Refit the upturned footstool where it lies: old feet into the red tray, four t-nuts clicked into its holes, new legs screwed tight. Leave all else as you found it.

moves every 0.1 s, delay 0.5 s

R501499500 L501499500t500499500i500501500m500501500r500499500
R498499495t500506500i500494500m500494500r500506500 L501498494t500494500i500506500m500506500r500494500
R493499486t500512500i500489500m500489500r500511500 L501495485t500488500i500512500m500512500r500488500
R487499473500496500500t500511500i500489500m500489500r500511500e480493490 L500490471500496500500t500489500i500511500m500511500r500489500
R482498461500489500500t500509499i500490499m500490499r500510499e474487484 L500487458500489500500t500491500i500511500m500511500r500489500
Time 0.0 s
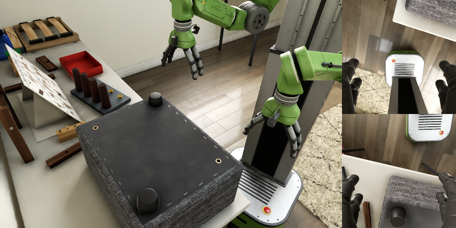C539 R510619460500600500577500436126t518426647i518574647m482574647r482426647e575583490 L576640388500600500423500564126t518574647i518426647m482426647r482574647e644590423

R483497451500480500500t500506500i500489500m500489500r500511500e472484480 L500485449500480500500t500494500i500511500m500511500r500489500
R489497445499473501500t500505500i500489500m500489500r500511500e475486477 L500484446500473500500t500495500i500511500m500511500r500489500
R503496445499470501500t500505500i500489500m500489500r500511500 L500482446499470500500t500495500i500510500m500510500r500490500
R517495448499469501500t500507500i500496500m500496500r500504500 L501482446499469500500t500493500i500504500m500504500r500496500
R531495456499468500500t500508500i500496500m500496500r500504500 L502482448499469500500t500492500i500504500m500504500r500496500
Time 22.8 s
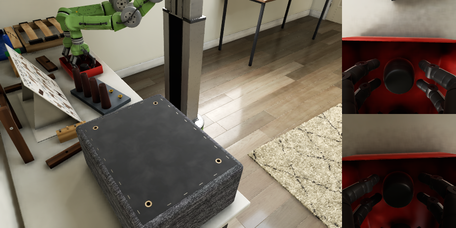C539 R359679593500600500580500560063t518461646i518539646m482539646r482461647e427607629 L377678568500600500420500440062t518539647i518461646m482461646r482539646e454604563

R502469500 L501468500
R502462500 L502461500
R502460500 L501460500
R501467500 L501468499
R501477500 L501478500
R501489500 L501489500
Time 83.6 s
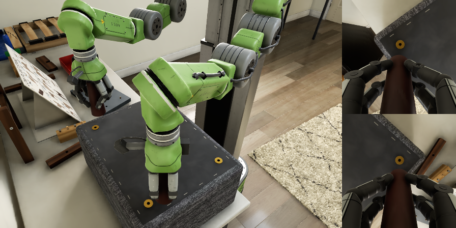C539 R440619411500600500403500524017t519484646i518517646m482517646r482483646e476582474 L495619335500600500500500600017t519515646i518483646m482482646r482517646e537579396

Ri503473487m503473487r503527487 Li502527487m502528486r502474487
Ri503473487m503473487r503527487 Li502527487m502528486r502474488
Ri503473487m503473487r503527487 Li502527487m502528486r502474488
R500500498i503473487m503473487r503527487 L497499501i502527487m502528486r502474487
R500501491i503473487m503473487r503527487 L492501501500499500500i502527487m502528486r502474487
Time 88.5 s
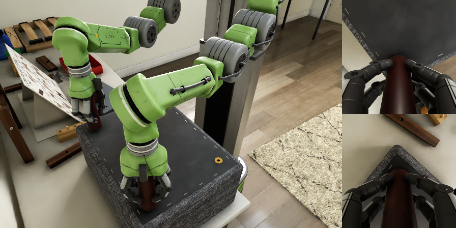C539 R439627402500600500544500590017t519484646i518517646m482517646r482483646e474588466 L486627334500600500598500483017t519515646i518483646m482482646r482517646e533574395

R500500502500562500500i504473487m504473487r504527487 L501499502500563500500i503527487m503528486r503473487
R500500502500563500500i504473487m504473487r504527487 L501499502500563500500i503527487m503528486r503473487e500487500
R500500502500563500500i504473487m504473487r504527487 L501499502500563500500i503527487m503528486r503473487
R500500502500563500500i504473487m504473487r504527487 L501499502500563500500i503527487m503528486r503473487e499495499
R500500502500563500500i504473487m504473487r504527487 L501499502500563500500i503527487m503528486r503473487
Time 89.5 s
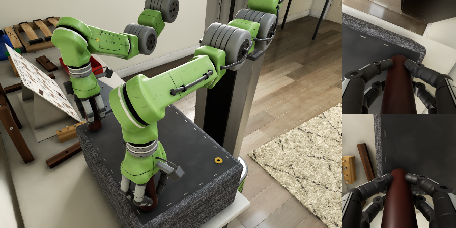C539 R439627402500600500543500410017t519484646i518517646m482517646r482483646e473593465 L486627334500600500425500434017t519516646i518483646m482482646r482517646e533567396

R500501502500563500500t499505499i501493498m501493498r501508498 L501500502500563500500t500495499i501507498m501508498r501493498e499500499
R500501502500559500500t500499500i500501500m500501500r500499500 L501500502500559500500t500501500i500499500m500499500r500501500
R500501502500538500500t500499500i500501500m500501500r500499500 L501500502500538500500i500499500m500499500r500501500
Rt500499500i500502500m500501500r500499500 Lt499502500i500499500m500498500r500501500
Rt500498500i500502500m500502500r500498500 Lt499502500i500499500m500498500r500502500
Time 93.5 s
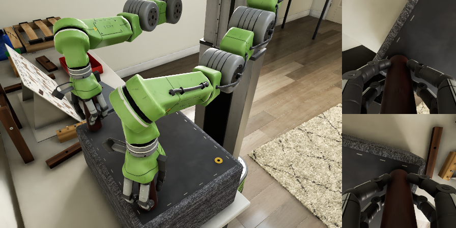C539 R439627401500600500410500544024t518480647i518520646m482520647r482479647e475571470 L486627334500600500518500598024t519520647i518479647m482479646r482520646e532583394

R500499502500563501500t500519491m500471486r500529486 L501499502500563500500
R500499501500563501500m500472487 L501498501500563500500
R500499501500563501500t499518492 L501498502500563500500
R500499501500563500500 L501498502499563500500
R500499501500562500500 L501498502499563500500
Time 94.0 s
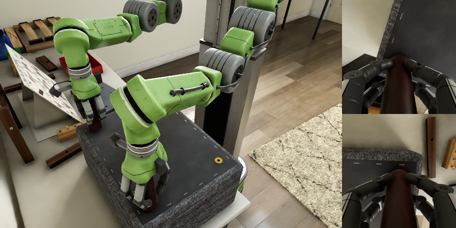C539 R439628402500600500456500590018t519483646i518517646m482518646r482482646e475575469 L486628334500600500575500566018t520516646i518482646m482482646r482517646e532582394

R500499501500562501500e498505496 L501498502500562500500e499497499
R500499501500563501500 L501498502500563500500
R500499501500563501500i500474487 L501498502500563500500
R500499501500562500500 L501498502499562500500
R500499501500562500500 L501498502499562500500
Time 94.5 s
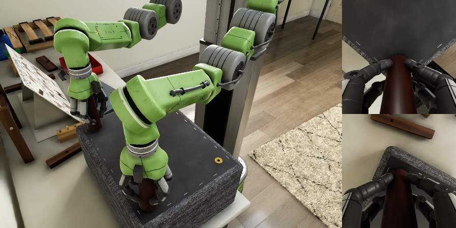C539 R439628402501600500563499578018t520484646i518517646m482517646r482482646e475581468 L486628334500600500592500461017t520515646i518482646m482482646r482517646e533580395

R500499501500563500500i501473487 L501498502500563500500
R500499501500563501500 L501498502500563500500
R500499502500563500500e498502497 L501498502500563500500e499495499
R500499502500562500500 L501498502499563500500e500492499
R500499501500562500500e498498498 L501498502499562500500e500494500
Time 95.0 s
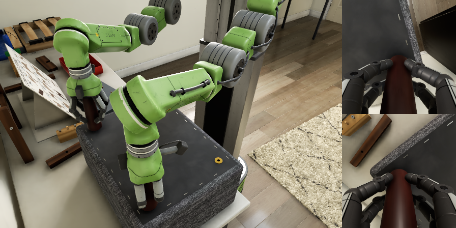C539 R439628402500600500597500478018t520484646i518517646m482517646r482482646e474586467 L486628334500600500505500400017t520515646i518482646m482482646r482518646e533578395

R500499501500563500500 L501498502500562500500
R500499502500563500500i501472486m501473487r501529486 L501498502500563500500
R500499502500563500500 L501498502500563500500i501526488m501526488r501473487
R500499502500563500500t499513494i501479490m501479491r501522490 L501498502500563500500t499487495i501520492m501520492r501479491
R500499502500563500500t500505499i500492498m500492498r500508498 L501498502500563500500t499495499i500507498m500507498r500493498
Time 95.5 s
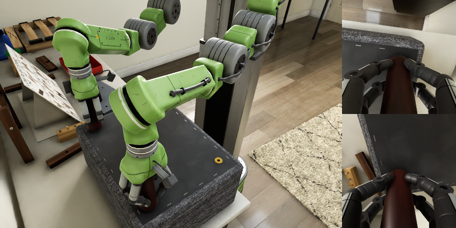C539 R439628401500600500522500402018t520484646i518517646m482517646r482482646e474588467 L486628334500600500412500453017t520516646i518482646m482483645r482518646e533575396

R500499502500558500500t500499500i500501500m500501500r500499500 L501498502500558501500t500501500i500499500m500499500r500501500
R500499502500537500500t500499500r500499500 L501499502500537501500t500501500i500499500m500499500r500501500
R501500501500515500500t500499500i500502500m500502500r500499500 L501499501500515500500t500502500i500499500m500499500r500502500
Rt500499500i500502500m500502500r500499500 Li500499500m500498500r500502500
Rt500497500i500504500m500503500r500497500 Lt499503499i500497499m500497499r500503499
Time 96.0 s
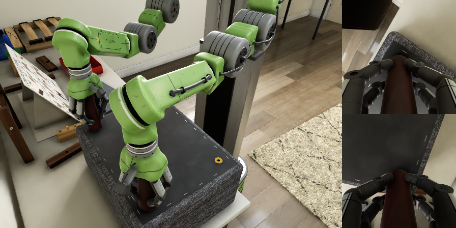C539 R439628401500600500421500439018t520483646i518517646m482517646r482482646e473592465 L486628334500600500419500559017t520516646i518482646m482482646r482518646e533571396

Rt499497499m500503499 Lm500497499
Rr500497499 Lm500498500r500501500
Rm500501500r500499500 Lt500502500i500500501
R501498502t500499501m500501501 Lt500502501i500500501r500501501
Rt500499501m500501501 Lt499502501i500499501m500499501
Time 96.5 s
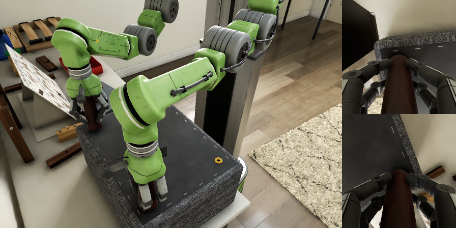C539 R438628402500600500402500479024t520480646i518520646m482520646r482479647e473593465 L486628334500600500453500588024t520519646i518479646m482479646r482521646e533569396

Ri500501500 Lt499502501
Rt499499500
hold
R500499501500486500500 L501500501500487500500
R500499502500463500500m500501500 L501499501500463500500
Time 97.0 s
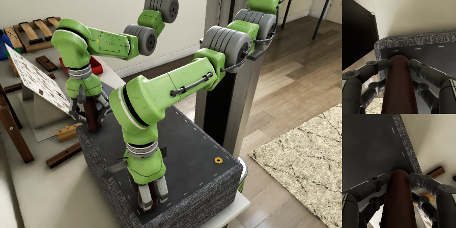C539 R439628402500600500402500479031t519477646i518523646m482524646r482476647e473593465 L486628334500600500453500588031t519523647i518476646m482476646r482524646e533569396

R500499502500445500500 L501499501500445500500
R501499501500438500500 L500499502500438500500
R501499501500437500500 L500499502500437500500
R501499501500438500500 L501499502500437500500
R500499502500438500500 L501499501500437500500
R500499502500438499500 L501499501500438500500
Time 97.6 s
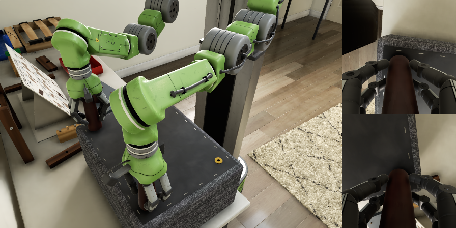C539 R438628402500600500421500438032t518476646i518524646m482524646r482476647e473591466 L486628334500600500420500559032t519524647i518476647m482476647r482524646e533571395

R501499501500437499500 L501499501500438500500
R501499501500437500500 L501499502500437500500
R501499501500438500500 L500499502500437500500
R500499502500438500500 L500499502500438500500
R500499501500437500500 L501499501501438500500
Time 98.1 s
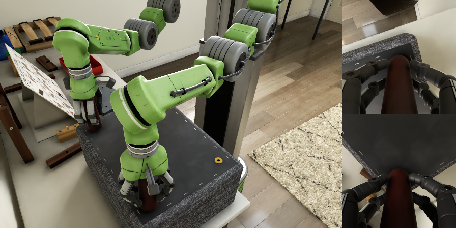C539 R438628402500600500522500402032t518476646i518524646m482524646r482476647e474587467 L486628334499600500412499453032t519524647i518476647m482476647r482524646e533576395

R500500501500438500500 L501499501501438500500
R501499501500438500500 L501499501500438500500
R501499502499437500500 L501499502500437500500
R501499502499437500500 L501498502500437500500
R500499502500438500500 L501499502500437500500
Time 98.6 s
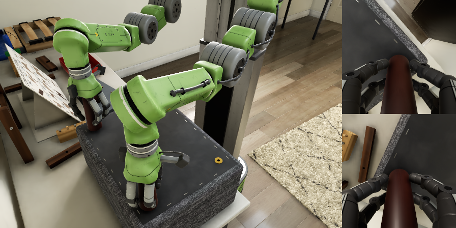C539 R438628402500600500598500478032t518476646i518524646m482524646r482476647e474582468 L486628334500600500505500400032t519524647i518476647m482476647r482524646e533579395

R500499501500438500500e500475500 L500500502501437500500e499502499
R500499501500438500500e500480500 L500499501501438500500e499500497
R501499501500437500500 L501498500500438500500
R501500501500437500500e499501498 L501499501500437500500e499500500
R500498501499438500500t500504500i500496500m500495500r500505500 L501499502500437500500t500495500i500505500m500505500r500495500
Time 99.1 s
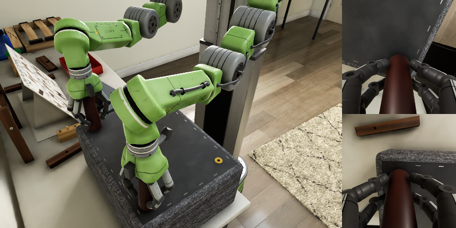C539 R439628402500600500562500578032t518476646i518524646m482524646r482476647e475578469 L486628334500600500592500461032t519524647i518476647m482476647r482524646e532582395

R500499502500438500500e499502499 L501499502500438500500e500499499
R500499502500437500500t500504500i500496500r500505500e499502498 L501498502500438500500t500495500i500505500m500505500e498498499
R501500501500437500500t500504500i500496500m500495500r500500499 L501499502500437500500t500500499i500505500m500505500r500501500
R500500501500464500500t500499500i500496500m500495500 L501499501500464500500t500498500i500501500m500501500r500499500
R500499501500512500500t500503499i500496499m500496499r500506498 L501499501500512500500t500491497i500512496m500512496r500488496
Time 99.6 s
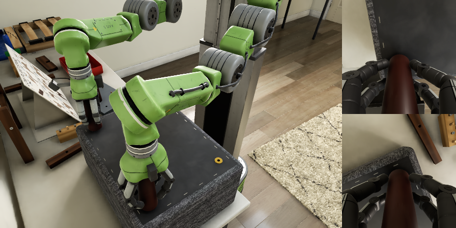C539 R439628401500600500457500590031t518477646i518523646m482524646r482477647e475572470 L486628334500600500575500566030t519523647i518477647m482477647r482523646e532583394

R501499502500548500500t500510496i500486495m500486494r500518494 L501499502500548500500t500482493i500522490m500522490r500476490
R501499501499561500500t500516494i500481492m500480491r500524491 L501499502499561500500t500479491i500529486m500528486r500470486
R501499501499563500500t500516494i500479491m500478490r500525490 L501499502500563501500
R500499501500563500500t500517493i500476489m500475488r500526489e498506498 L501499501500563500500r500473487e499499498
R500499501500563500500t499518492i500473487m500472486r500528487 L500499501500563500500
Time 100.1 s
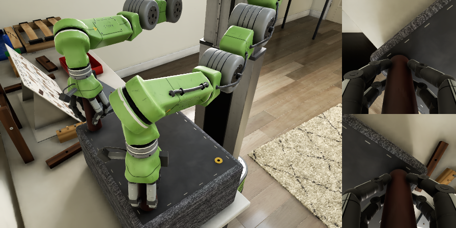C539 R438628402500600501411500545023t518479647i518518646m482519647r482479646e475572469 L486628334500600500519500598022t519519647i518481647m482482647r482520646e532582394

R500499501500563500500 L501499502499563500500
R500499501500563500500m500473487 L501499502500562500500
R500499501500562500500 L501499502500562500500
R500499501500563501500 L501499502500563500500
R500499501500563501500 L501499502499563500500
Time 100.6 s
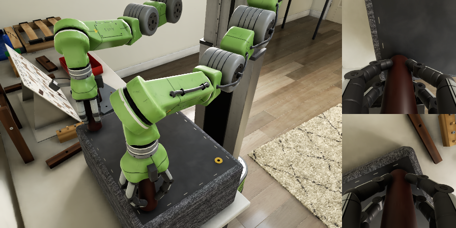C539 R439628402500600500500500600019t519483646i518517646m482517646r482482646e475577469 L486628334500600500596500527018t520517646i518482646m482483646r482517646e532582394

R500499501500562500500 L501499501499562500500
R500499501500562500500 L501499501500562500500
R500499501500563500500 L501499501500563500500
R500499501500563500500 L501499501499563500500
R500499501500562500500 L501499501499563500500
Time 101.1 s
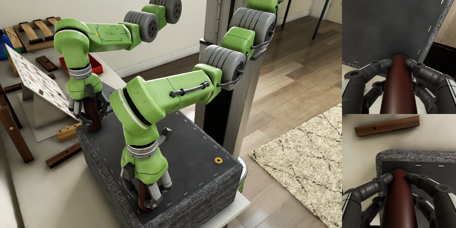C539 R439628402500600500591500542019t519483646i518518646m482518646r482483646e475583468 L486628334500600500566500425018t520517646i518482646m482483646r482517646e532580395

R500499501500562500500e498503496 L501499501500562500500
R500499501500562500500e499498499 L501499501500562500500t498482492i501529486m501527487r501473487e500495499
R500499501500563500500e499498498 L501499501499563501500
R500499501500563500500e499500498 L501499501499563501500i501528486m501527487r501473487e501500500
R500499501500562500500e499500499 L501499500500563500500e500500499
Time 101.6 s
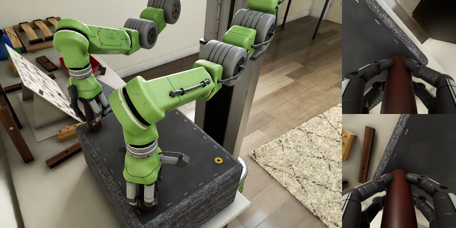C539 R439628402500600500578500437019t519483646i518518646m482518646r482483646e474589467 L486628334500600500461500408018t520517646i518482646m482483646r482517646e533577395

R500499501500562500500e499499499 L501499500500563500500
R500499501500563500500 L501499501500562500500i501529486m501527487r501473487
R500499501500563500500t500509497i500485495m500485495r500514495 L501499501499563500500t499491497i501515495m501514495r501486495
R500499502500563500500t500501500i500500501m500500501r500501500 L501499501499563501500t500499500i500501500m500501500r500499500
R500499502500549500500t500499500i500501500m500501500r500499500 L500499501500549500500t500501500i500499500m500499500r500501500
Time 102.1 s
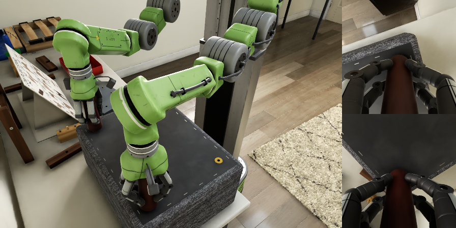C539 R439628402500600500477500403019t519483646i518517646m482517646r482483646e474589467 L486628334500600500400500496018t519517646i518482646m482483646r482517646e533576395

R500499501500525500500t500499500i500501500m500501500r500499500 L500499501500525500500t500501500i500499500m500499500r500501500
Rt500499499i500502499m500502499r500499499 Lt500502499i500498499m500498499r500501499
Rt500498499i500502499m500502499r500498499 Lt500502499i500498499m500498499r500502499
Rt499498499i500503499m500503499r500498499 L501499501500500500500t500503500i500497500m500497500r500503500
Rt499498500i500502500m500502500r500498500 L501499501m500497500
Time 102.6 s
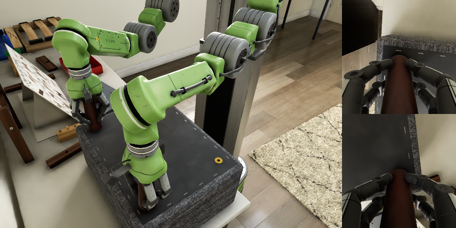C539 R439628402500600500404500472022t519481646i518519647m482519647r482481646e473591466 L486628334500600500447500585022t520519647i518481647m482482646r482519646e533572396

Li500499500
R501499502500487500500 L500499502500486500500t499501500
R501499502500463500500t500501500 L500499502500463500500t499501500i500499500
R501500502500445500500 L501499502500445500500t499501500r500501500
R501500501500438500500 L501499501500438500500m500499501
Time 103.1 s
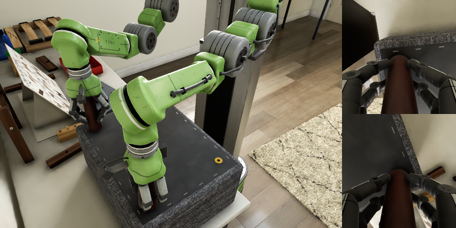C539 R438628401500600500402500478028t519478645i518522646m482522646r482478646e473592465 L486628334500600500453500588029t520522646i518477646m482478646r482522646e533572396

R500499501500438500500 L501499501500437500500
R500499501500438500500 L501499501500438500500t500501500
R500499501499437500500 L501499502500437500500
R501499502500438500500 L500499502500438500500
R500499502500438500500 L500499502500438500500r500501501
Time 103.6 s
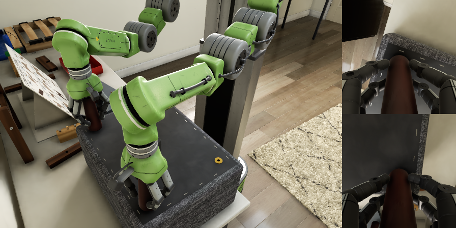C539 R439628402500600500437500422028t519478646i518522646m482522646r482477646e474590466 L486628334500600500408500539031t519523646i518477646m482477646r482523646e533575395

R500499501500437500500 L501499501500437500500
R500499501500437500500t500499500i500501500m500501500 L501499501500437500500
R501499501500437500500 L501499501500437500500
R501500502500438500500 L501499502500437500500
R501499502500438500500t500499501 L501499502500437500500
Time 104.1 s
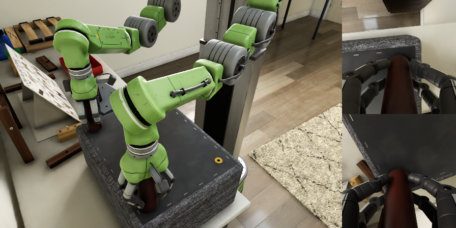C539 R438628402500600500543500410028t519479646i518522646m482522646r482477646e474585468 L486628334500600500425500434032t519524646i518476646m482476647r482524646e533578395

R500499501500437500500t500499501i500501501m500501501r500499501 L500498501500438500500
R501499501500437500500t500499501 L500499501501438500500
R501499501500438500500t500499500 L501499502501437500500
R501499501500438500500 L501499502500438500500
R500499501500437500500 L501499502500438500500
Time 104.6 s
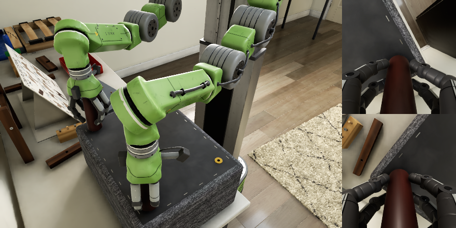C539 R438628402500600500600500499030t519477646i518523646m482523646r482477646e475581469 L486628334500600500527500404032t519524646i518476646m482476647r482525647e533581395

R500499502500437500500e500485501 L501499501500437500500
R500499502500437500500e500489500 L501498501500437500500
R501499501499438500500 L501499502500437500500
R501499501499438500500t500505500i500494500m500494500r500505500e499502499 L501499502500437500500t500496501i500504501m500505500r500494500e499501499
R500498501500438500500 L501498501500438500500
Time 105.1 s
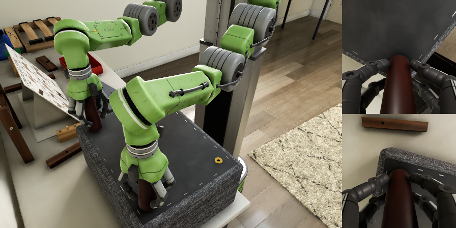C539 R438628401500600500543500590033t519476646i518524647m482524647r482476647e475575469 L486628334500600500598500482032t519524646i518476646m482476647r482525647e532582394

R500500502500437500500t500505500i500494500m500494500r500505500e498501497 L501499502500438500500t500495500i500505500m500505500r500494500e500497499
R500499501500437500500t500499500i500494500m500499500r500501500 L501499501500437500500t500494500i500503500m500505500
R500500502500464500500t500503499i500494498m500493498r500507498 L501499501500464500500t500494498i500507498m500507498r500493498
R501500501500512500500t500512496i500483493m500483493r500518493 L501499501499512500500t500488495i500518493m500517493r500482493
R501500501500548500500t500519493i500475488m500474488r500527488 L501499501499548500500t500481491i500528487m500527487r500472486
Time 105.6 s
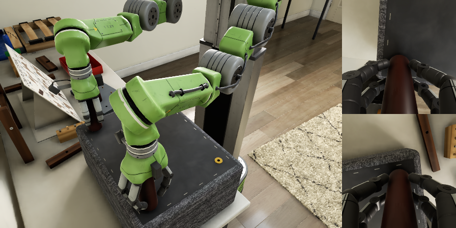C539 R439628402500600500438500578025t519480646i518521647m482521647r482479647e475572470 L486628334500600500558500581027t519521647i518479647m482479647r482521647e532583394

R501499501500561500500t500514494i500481491m500480491r500521491 L500499501500561500500t499480491i500529486m500528486r500471485
R500499501500563500500t499515494i500478490m500478490r500523490 L500499501500563500500m500527487r500472486
R500499501500563500500t499516493i500475489m500475489r500526489 L501498502500563500500m500526487
R500499501500563501500t499518492i500473487m500472487r500528487e499507497 L501498502500563500500e499497500
R500499501500562501500 L501498502500562500500
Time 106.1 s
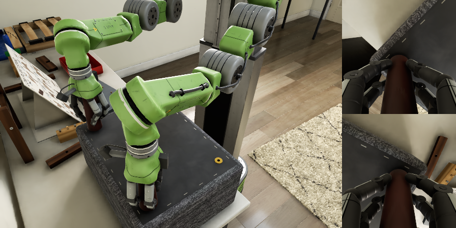C539 R438628402500600500422500562019t519482646i518517646m482517646r482481646e475573469 L486628334500600500539500592020t519517646i518482646m482483646r482517646e532583394

R500499501500562500500 L501498502500562500500
R500499501500563500500 L501498502500563500500
R500499501500563501500 L501498502500563500500
R500499501500562501500 L501498502499563500500
R500499501500562501500 L501498501499563500500
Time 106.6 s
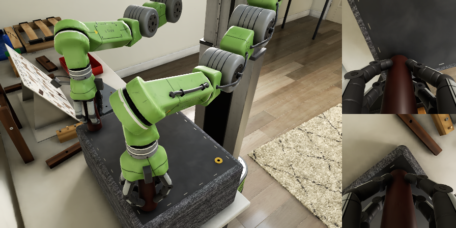C539 R439628402500600500522500597018t519483646i518517646m482517646r482482646e475579469 L486628334500600500600500505019t519517646i518482646m482483646r482517646e532582394

R500499501500563500500 L501498501500563500500
R499499501500563500500 L501498501500562500500
R499499501500563500500 L501498501499562500500
R500499501500563501500 L501498501499563500500
R500499501500563501500e498503497 L501498501500563500500e499496499
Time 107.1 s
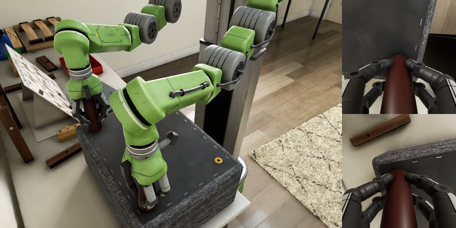C539 R439628402500600500598500522018t519483646i518517646m482517646r482482646e475584468 L486628334500600500547500412019t519517646i518482646m482483646r482517646e532580395

R500499502500562500500 L501499501500563500500
R500499502500562500500e498498498 L501499501500563501500e499498499
R500499502500563500500 L501498501499563501500
R500499502500563500500 L501498501499562500500
R500499502500563500500 L501499500499563500500
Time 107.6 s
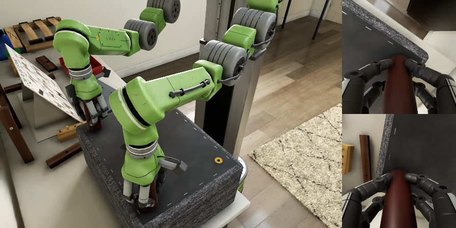C539 R439628401500600500562500421018t519483646i518517646m482517646r482482646e474589467 L486629334500600500441500419019t519517646i518482646m482483646r482517646e533578395

R500499502500562500500 L501499500500563500500
R500499501500562500500t499509497i500485495m500485495r500515495 L501498500500563500500t499490496i500515494m500514494r500485494
R500499501500563500500t499500500i500499500m500499500r500501500 L501499501500562500500t500499500i500501500m500501500r500499500
R500499502500549500500t500499500i500501500m500501500r500499500 L500499501500549501500t500501500i500499500m500499500r500501500
R500499502500525500500t500499500i500502500m500501500r500499500 L500499501500526501500t500501500i500499500m500499500r500501500
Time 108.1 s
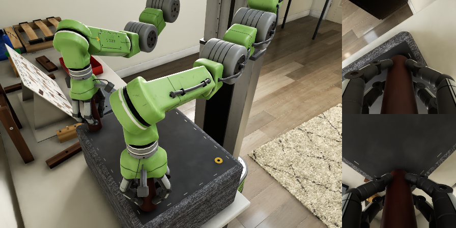C539 R439628401500600500456500410018t519483646i518517646m482517646r482482646e474591466 L486629334500600500402500518019t519517646i518482646m482483646r482517646e533576395

Rt500499499i500502499m500502499r500499499 Lt500502500i500499500m500498500r500501500
R501500501500501500500t500498499i500502499m500502499r500498499 Lt500502500i500498500m500498500r500501500
Rt500497500i500503500m500503500r500497500 Lt500504499i500496499m500496499r500503499
Rt500498500i500503500r500497500
Ri500502500 Lt500501500i500499500
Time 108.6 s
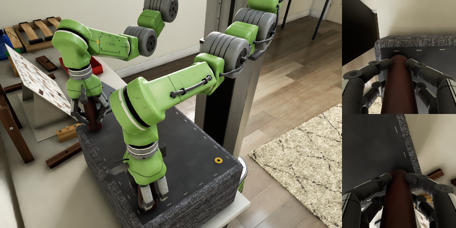C539 R438628402500600500402500478023t519481646i518519647m482519647r482480647e473594465 L486628334500600500452500588023t520519647i518480647m482481646r482520647e533573395

R500498502500486500500i500502500m500502500r500499500 L501499502500486500500t499500500m500499500r500501500
R500498502500462500500t499499500 L501499502500463500500t499500501i500500501m500499501
R501499502500445500500 L501499502500445500500
R501499502500439500500t499499500 L501498501500438500500t500501500i500499500r500501501
R501499501500438500500t500499500 L501499501500437500500t500501500
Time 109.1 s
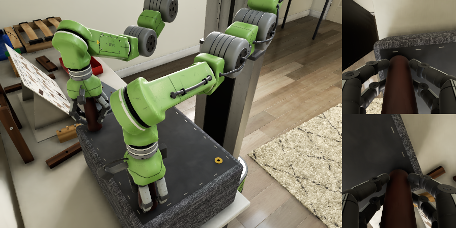C539 R438629401500600500402500479029t519478646i518523646m482522646r482476646e473594465 L486629334500600500453500588031t520523646i518477646m482477645r482523646e533573395

R500499501500437500500t500499501 L501499501500438500500
R500499501500437500500 L501499502500438500500
R501499502500438500500 L500499502500437500500
R501499502500438500500 L500499501500438500500
R501499501500438500500 L501499501501438500500
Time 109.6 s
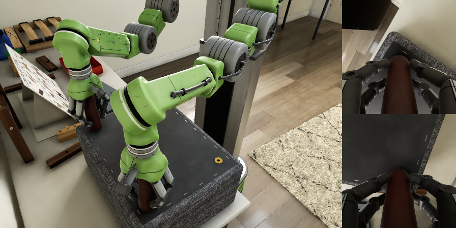C539 R438628402500600500456500410031t518476646i518524646m482524646r482476646e474591466 L486628334499600500402499517032t519524646i518476646m482476646r482524647e533576395

R500499501500438500500 L501499502501438500500
R500500501501438500500 L501499501500437500500
R500499501500437500500 L501499502500437500500
R501499501500437500500 L501499502500437500500
R501499502500438500500 L500499502500438500500
